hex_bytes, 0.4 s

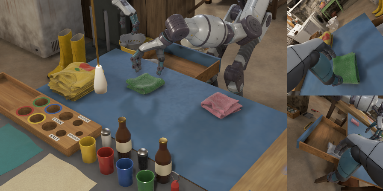R -107 929 2091, 0 100 0, 67 0 -74, 79, tips 21 8 153, 30 107 155, 6 107 155. L -2 911 1598, -9 99 -10, 93 5 -36, 75, tips 22 -12 153, 30 -107 155, 6 -109 154. Base. Camera 1805, -2 55 84, 100 3 0

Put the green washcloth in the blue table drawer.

82E6777B08098058635688008008008008008008008008008197A28818257C5ABF62D7FE8637FE7FF7E47F28017FE800800800800
